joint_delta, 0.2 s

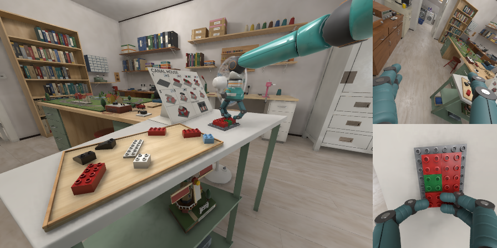R joints 38 93 -29 72 97 -78 -3, 422 -628 31, -1 1 -100, 99 -12 -1, 18, tips 0 -19 130, 12 17 130, -12 17 130. L joints 1 62 131 144 -54 115 -34, 155 417 380, 93 1 -37, 15 -92 37, 126, tips 0 75 145, 12 -74 147, -12 -74 147. Torso joints 426. Base. Head -45 19. Camera 168 -66 202, 67 -67 -32, -71 -71 0

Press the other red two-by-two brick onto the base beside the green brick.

R500494498496496504499485t500510494i500492497m500492497 L500501500501500499501500 B500500500
